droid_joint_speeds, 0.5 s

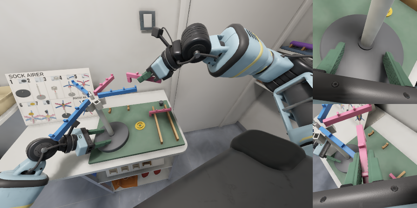R joints 121 57 -77 121 -97 55 24, 525 -142 329, 56 56 -61, 71 -71 1, 11. L joints 55 30 -34 101 -105 64 -38, 529 77 60, 24 -78 -58, -96 -29 0, 70. Torso joints 430. Base. Head -26 43. Camera 176 -36 525, 66 -32 -68, -43 -90 0

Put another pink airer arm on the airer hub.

[0.28, -0.71, -0.05, 0.19, -0.57, 0.61, 1.34, 1.00, 0.00, 0.00, 0.00, 0.00, 0.00, 0.00, 0.00, 0.36, 0.001, 0.000, 0.000, 0.000, 0.00, 0.00]
